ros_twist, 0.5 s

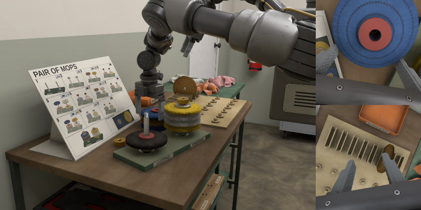R 552 -335 271, 41 0 -91, 53 -81 24, 50. L 572 -15 64, 0 0 -100, -96 28 0, 108. Camera 93 913 405, 41 -87 -28, -90 -43 0

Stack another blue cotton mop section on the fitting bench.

right_twist: {linear: {x: 0.000, y: 0.000, z: 0.000}, angular: {x: 0.00, y: 0.00, z: 0.00}}
right_gripper: {position: 0.050}
left_twist: {linear: {x: 0.000, y: -0.001, z: -0.011}, angular: {x: 0.01, y: 0.01, z: 0.00}}
left_gripper: {position: 0.069}
